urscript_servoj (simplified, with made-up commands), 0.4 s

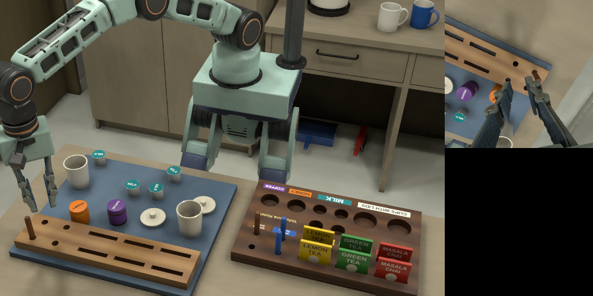R joints 26 55 9 48 -7 78 -59, 643 -246 151, 0 1 -100, 64 -77 -1, 26. Torso joints 338. Base. Camera 1372 365 965, -76 -23 -61, -29 96 0
servoj([0.4503, 0.9556, 0.1554, 0.8378, -0.1176, 1.3606, -1.0277])
rq_move(206)
set_torso([0.338])
set_base([0.000, 0.000, 0.0000])

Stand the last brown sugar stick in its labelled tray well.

servoj([0.4735, 1.1006, 0.1477, 0.5981, -0.1239, 1.4462, -1.0834])
